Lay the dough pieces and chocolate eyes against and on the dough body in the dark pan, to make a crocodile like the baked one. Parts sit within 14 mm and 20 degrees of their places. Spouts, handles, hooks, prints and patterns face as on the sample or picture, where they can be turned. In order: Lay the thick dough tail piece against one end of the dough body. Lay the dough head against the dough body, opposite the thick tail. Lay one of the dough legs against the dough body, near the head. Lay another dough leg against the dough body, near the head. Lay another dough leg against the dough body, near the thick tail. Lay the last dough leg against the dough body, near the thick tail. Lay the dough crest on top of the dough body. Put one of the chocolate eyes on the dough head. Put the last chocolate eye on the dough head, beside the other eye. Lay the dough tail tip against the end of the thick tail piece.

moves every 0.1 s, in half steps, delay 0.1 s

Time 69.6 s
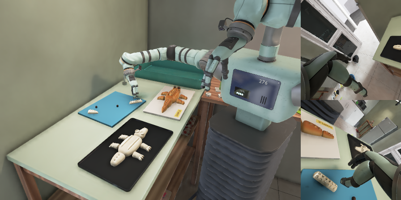C528 R481632515499600499535500406040t513513604i517565605m503566605e537582560 L546550377500600500574500568081t513510603i518411604m503410605e631515360

R507516538502494499500
R505506517
hold
hold
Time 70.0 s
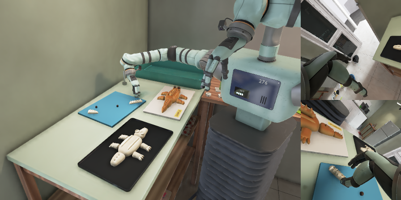C528 R482635522500600500539500408040t513513604i517565605m503566605e539583561 L546550377500600500574500568081t513510603i518411604m503410605e631515360

hold
R503516501t500505500i500495500m500496500
R503534501
R503536501t500505500i500495500m500496500
R503532501t500504500i500495500m500496500
